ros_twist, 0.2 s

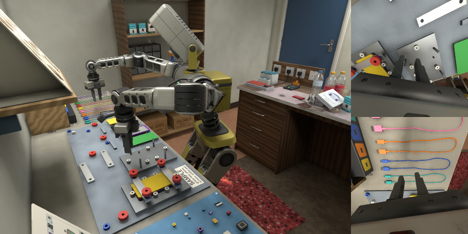R 550 -401 965, 0 0 -100, -87 -50 0, 27. L 385 240 965, 1 -1 -100, -34 -94 0, 27. Base. Camera 366 1002 1425, -20 -89 -42, -97 23 -3

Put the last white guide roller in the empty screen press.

right_twist: {linear: {x: 0.000, y: 0.000, z: 0.000}, angular: {x: 0.00, y: 0.00, z: 0.00}}
right_gripper: {position: 0.027}
left_twist: {linear: {x: 0.001, y: 0.002, z: -0.001}, angular: {x: 0.00, y: 0.00, z: 0.00}}
left_gripper: {position: 0.027}
cmd_vel: {linear: {x: 0.040, y: 0.005}, angular: {z: 0.56}}
